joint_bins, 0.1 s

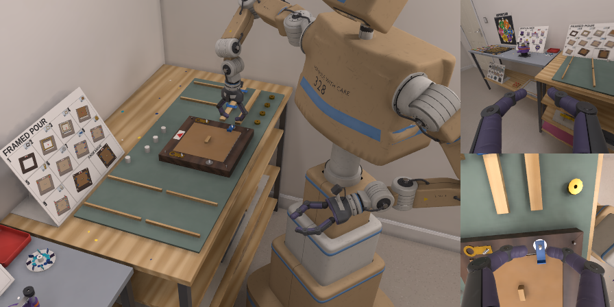R joints 68 95 -108 122 -53 -19 -12, 157 -490 870, 0 0 -100, -53 85 0, 27, tips 0 -23 130, 0 22 131. L joints -34 27 -27 130 16 -14 95, 331 179 969, 91 -33 -27, -34 -94 0, 34, tips 0 25 146, 0 -25 146. Torso joints 590. Base. Camera 968 905 1937, -40 -69 -61, -87 50 1

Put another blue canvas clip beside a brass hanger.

133 140 120 117 134 136 145 56 128 128 128 128 128 128 128 128 128 127 128 129 128 69 128 128 128 128 128 128 129 128 128 128
